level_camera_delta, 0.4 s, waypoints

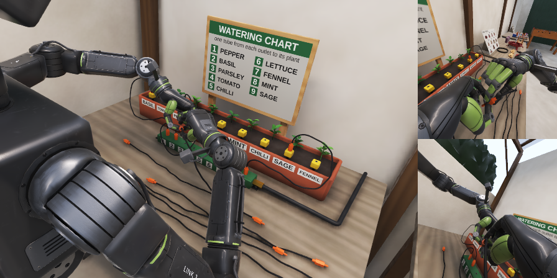R -43 441 709, -47 61 64, -21 -78 60, 11, tips 15 29 124, 15 65 125, 6 44 75, -10 40 67, -22 39 60. L -45 460 717, 7 75 -66, -99 -1 -12, 2, tips 18 -34 106, 19 -57 108, 6 -44 63, -10 -43 56, -22 -42 51. Base. Camera 664, 4 56 83, 100 -8 0

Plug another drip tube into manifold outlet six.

R500500500500500500491t500506500i501493500m500500500r500500500l501500499 L500500500500500500498t501493496i501508496m500500500r500500500l501501501 B500500500
